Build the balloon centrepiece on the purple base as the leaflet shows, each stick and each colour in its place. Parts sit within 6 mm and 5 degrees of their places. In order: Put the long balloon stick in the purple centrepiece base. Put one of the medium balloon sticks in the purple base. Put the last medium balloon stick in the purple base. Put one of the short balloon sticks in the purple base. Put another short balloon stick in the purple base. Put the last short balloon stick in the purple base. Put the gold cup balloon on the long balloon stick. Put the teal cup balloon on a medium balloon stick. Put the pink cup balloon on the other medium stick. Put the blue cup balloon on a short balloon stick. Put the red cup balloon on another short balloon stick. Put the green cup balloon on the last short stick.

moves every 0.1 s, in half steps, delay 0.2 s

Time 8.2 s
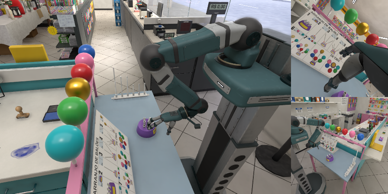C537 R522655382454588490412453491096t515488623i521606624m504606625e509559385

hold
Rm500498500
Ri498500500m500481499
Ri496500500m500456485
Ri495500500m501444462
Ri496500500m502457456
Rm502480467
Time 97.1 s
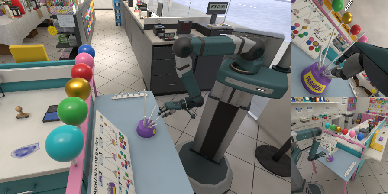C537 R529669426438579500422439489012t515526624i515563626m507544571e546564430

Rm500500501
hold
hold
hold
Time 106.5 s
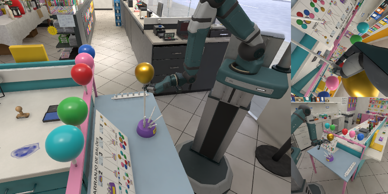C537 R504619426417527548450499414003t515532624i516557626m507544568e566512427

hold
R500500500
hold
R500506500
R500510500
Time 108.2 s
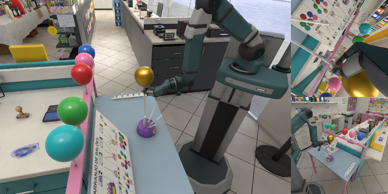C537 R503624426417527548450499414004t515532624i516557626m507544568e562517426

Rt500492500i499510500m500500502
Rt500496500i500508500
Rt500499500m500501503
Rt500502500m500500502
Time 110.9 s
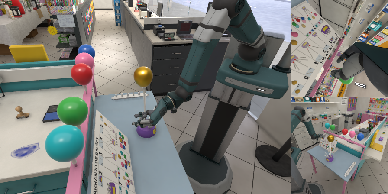C537 R491622363408535514485500401016t515525625i516568626m506543574e571518400

R450494402500492496500
R447494402499492495500
R443494405499494495500
R437496408500496496500
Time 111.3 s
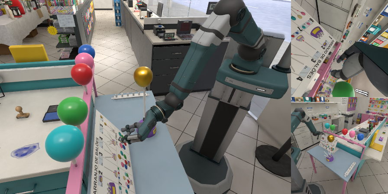C537 R479621342408539509491500400016t515525625i516568626m506543574e570526394

R431496416500496496500
R428496433499500497500
R430496450
R439498473498502499500
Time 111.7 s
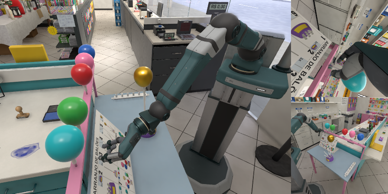C537 R464620323409542506494501400016t515525625i516568626m506543574e566540389

R454500491498504499500
R475500499500502500500
hold
R500500500
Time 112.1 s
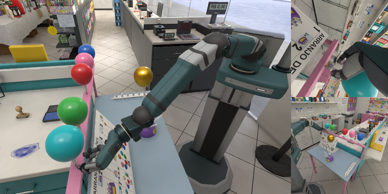C537 R452620319410543508492500400016t515525625i516568626m506543574e563551388

hold
R497500501t500501500i499499500
R487500502
R479500504500502500500
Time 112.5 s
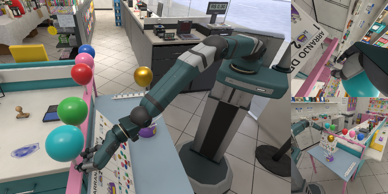C537 R452619319410542508492500400016t515525625i516568626m506543574e563551388

R477500503t500501500
R480498502500502500500
hold
R497500501
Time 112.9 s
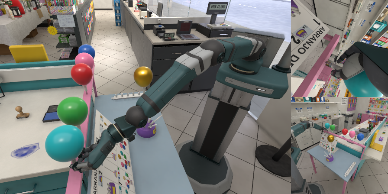C537 R447619319410543509490501400015t515526625i515568626m506543574e562555388

hold
Rt500506500i501493500
hold
Ri501492500
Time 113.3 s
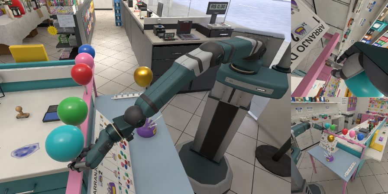C537 R446619319410543509490500400014t515526625i515568626m506543574e561557389

Rt500505500i501492500
Rt500505500i501493500
Rt500505500i500497499
Rt500502499i500494498
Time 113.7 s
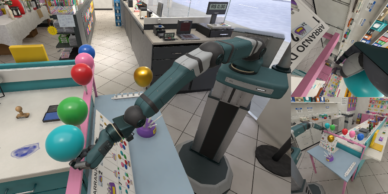C537 R446619319410542509490500400003t515533625i516559627m506543574e561557389

Rt500504498i501492497m500500498
Rm500500497
Rm500500497
Ri501493498m500500497
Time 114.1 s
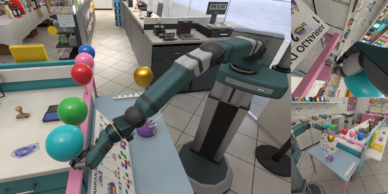C537 R446619319410542509490500400002t515534624i516558626m506543573e561557389

hold
Rm500500497
R502488501
R502470501
R503454502
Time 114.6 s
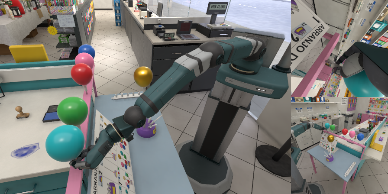C537 R446618319410543509490500400002t515534624i516558626m506544569e561556389

R509448505
R521450512501498503500
R537458520502498504500
R554470535504498505500
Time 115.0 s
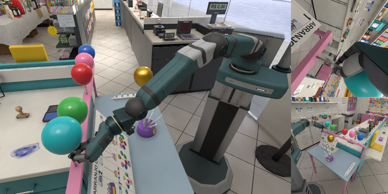C537 R448609320410542509490500400002t515533624i516557626m506543568e562549389

R567482552506498506500
R573496565
R569510575503502502500
R559520585503504502500
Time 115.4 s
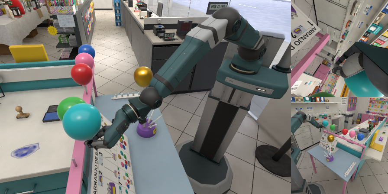C537 R463604330408538508492503400002t515533624i516557626m506543568e570525394

R549528593502508501500
R541534595500510500500
R536536594499510497500
R531538596498512496500
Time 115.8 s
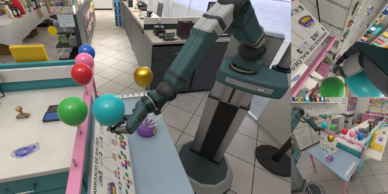C537 R475609349408537513488504401002t515533624i516557626m506543568e573516400

R526540595498514496500
R524542599498514496500
R525540597497516498500
R523540593497516498500
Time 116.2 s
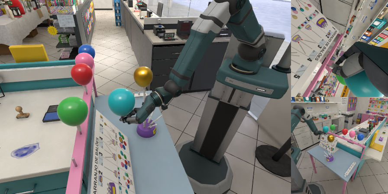C537 R482617369410539521479502402002t515533624i516557626m506543568e571514406

R521538590498516496500
R518532579498514496500
R514524558498510499500
R507514535500506500500
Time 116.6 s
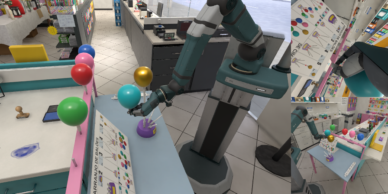C537 R488625388414542529468500405002t515533624i516557626m506543568e567516411

R501506517
hold
hold
hold
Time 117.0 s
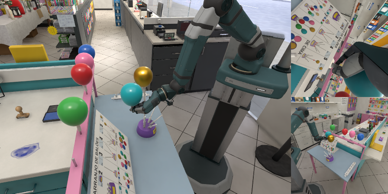C537 R489627393415542531466500406002t515533624i516557626m506543568e566517413

R499500497 B501500502
B502500510
B504500522
B507500535
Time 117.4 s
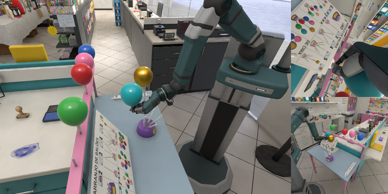C537 R489627392415542531466500406002t515533624i516557626m506543568e566517412

R501498498 B509500546
B511501555
R501500498t501505499i500495499 B512501563
B513501569
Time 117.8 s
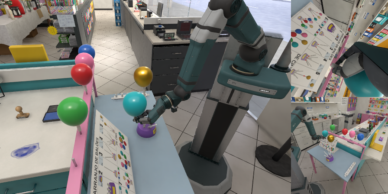C537 R495627372412542521477500403002t515533624i516557626m506543568e569517403

R501500498500500500500 B514501573
B515501577
B516501578
B515501577
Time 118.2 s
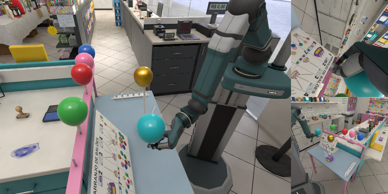C537 R512627337409542501498500400002t515533624i516557626m506543568e577517384

B514501574
B514501569
B513501564
B511501555
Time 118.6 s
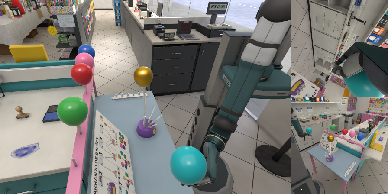C537 R537627305411542481521500402002t515533624i516557626m506543568e590517366

B509501545
B507500535
R499500502 B505500524
B502500512
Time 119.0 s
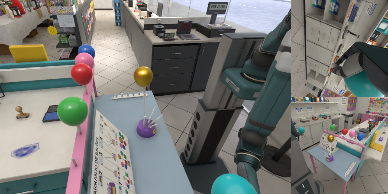C537 R561627286416542466538500407002t515533624i516557626m506543568e605517353

R499500502
hold
hold
hold
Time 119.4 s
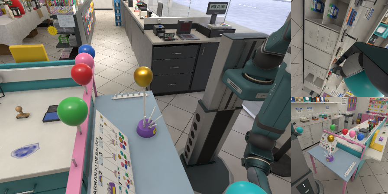C537 R564627284417542464540500408002t515533624i516557626m506543568e606517351

hold
B495500501
B487500502
B478500502
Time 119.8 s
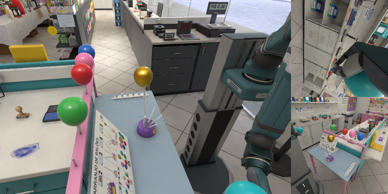C537 R564628284417542464540500408002t515533624i516557626m506543568e606517352

B470500503
B462500504
B455500504
B449500505
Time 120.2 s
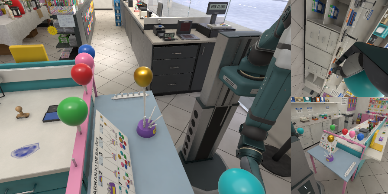C537 R563627296417542463540500409002t515533624i516557626m506543568e605517364

B444500506
B439500506
B434500507
B432499507
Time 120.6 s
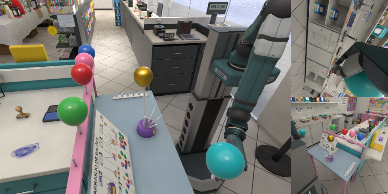C537 R561627316418542462542500409002t515533624i516557626m506543568e603517381

B430499507
B430500506
B431500506
B433499507
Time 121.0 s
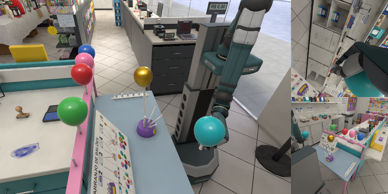C537 R558627348418542460544500410002t515533624i516557626m506543568e597517417

B436499507
B439500505
B444500504
B450500505
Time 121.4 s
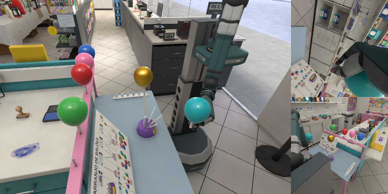C537 R555627371419542459545500411002t515533624i516557626m506543568e594517438

B457500504
B464500503
B472500503
B480500503
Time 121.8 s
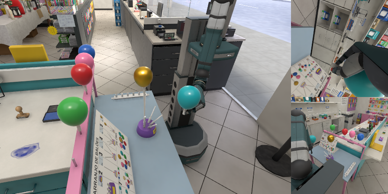C537 R552627391420542458546500411002t515533624i516557626m506543568e590517459

B488500501
hold
hold
hold
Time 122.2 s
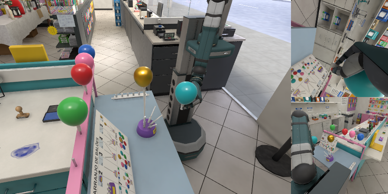C537 R551627398420542457547500412002t515533624i516557626m506543568e588517469

hold
hold
R494500522496504500500
R487500544492508498500
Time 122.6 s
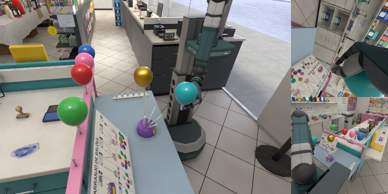C537 R551627398420542458547500412002t515533624i516557626m506543568e588517469

R479500569488512497500
R473500587485516498500
R469502594482518499500
R465502596482520499500
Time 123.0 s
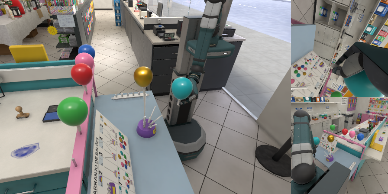C537 R548627409418541460541493409002t515533624i516557626m506543568e585517470

R461502596482522499500
R455500594482522499500
R448500590482524499500
R441502586483526497500
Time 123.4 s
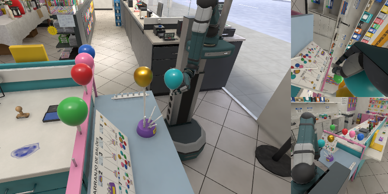C537 R540627432413537468525478406002t515533624i516557626m506543568e574522473

R432502578484528495500
R423502570484528495500
R416504561484528495500
R414510553484524495500
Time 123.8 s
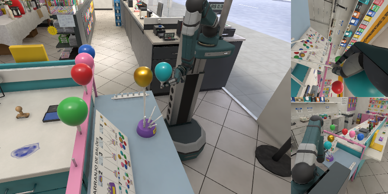C537 R526627449409537481505466406002t515533624i516557626m506543568e562526479

R424518540487520494500t499505499
R438526525490514497500
R457534509494508499500
R474540496497504498500
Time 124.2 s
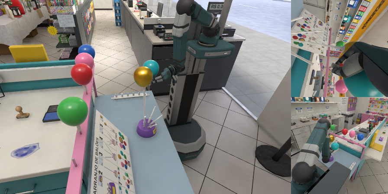C537 R510631458408539491490456411002t515533625i516557626m506543568e553531485

R488538488
R497532486500498500500
R501520491
hold
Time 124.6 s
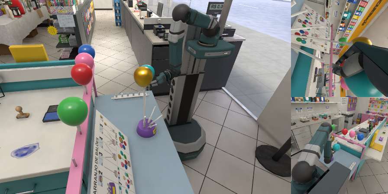C537 R506639457409540491489455411002t514533625i516557626m506543568e550538485

hold
hold
R501502498499500497500
R499506497496500495500t501506498
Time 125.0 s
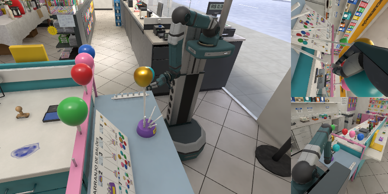C537 R506640456409540491489455411002t514533625i516557626m506543568e550541484

R498510499494500494500
R498510499493500496500
R499508497495500497500
R500506496
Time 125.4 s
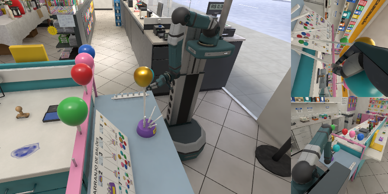C537 R506642456410542490487453413002t515533624i516557626m506543568e550541483

R502506497
R501508498
R499508497
R500506496
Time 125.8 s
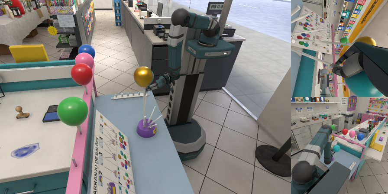C537 R506644455410543489487451414002t515533624i516557626m506543568e549543483

hold
hold
R500500500500500500500
R499504497
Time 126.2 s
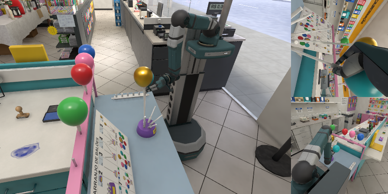C537 R506645454410543489487451414002t515533624i516557626m506543568e549544483

R500510496
R500512496
R500512496500498500500
R501510494
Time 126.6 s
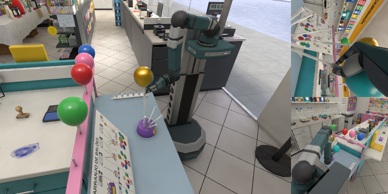C537 R506646454411543488488451413002t515533624i516557626m506543568e549545482

R500508496
R500506496t502505499i501494498
R499506497
hold
